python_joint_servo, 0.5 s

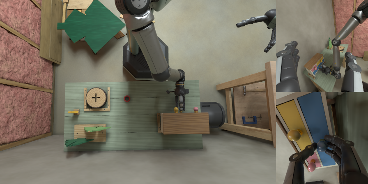R joints 51 13 -133 57 8 -103 -25, 580 -289 88, 72 -69 1, 13 13 -98, 25, tips 0 -21 145, 23 16 146, 0 22 147, -23 14 146. L joints 45 43 -24 105 -64 39 127, 498 55 558, -13 -99 -7, -94 14 -32, 126, tips 0 76 145, 23 -74 147, 0 -74 147, -23 -74 147. Torso joints 936. Base. Camera 376 -503 1190, -7 8 -99, 70 71 0
right.servo_j([0.885, 0.225, -2.317, 1.000, 0.134, -1.806, -0.438])
right.gripper.move(0.025)
right.move_thumb(0.000, -0.021, 0.145)
right.move_index(0.023, 0.016, 0.146)
right.move_middle(0.000, 0.022, 0.147)
right.move_ring(-0.023, 0.014, 0.146)
left.servo_j([0.777, 0.744, -0.424, 1.837, -1.118, 0.683, 2.218])
left.gripper.move(0.126)
left.move_thumb(0.000, 0.076, 0.145)
left.move_index(0.023, -0.074, 0.147)
left.move_middle(0.000, -0.074, 0.147)
left.move_ring(-0.023, -0.074, 0.147)
torso.move(0.936)
base.move(0.000, 0.000, 0.000)

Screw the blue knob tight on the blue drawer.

right.servo_j([0.879, 0.226, -2.266, 1.010, -0.045, -1.816, -0.633])
right.gripper.move(0.040)
right.move_thumb(0.000, -0.029, 0.145)
right.move_index(0.023, 0.027, 0.147)
right.move_middle(0.000, 0.028, 0.147)
right.move_ring(-0.023, 0.026, 0.147)
left.servo_j([0.778, 0.744, -0.424, 1.836, -1.118, 0.683, 2.218])
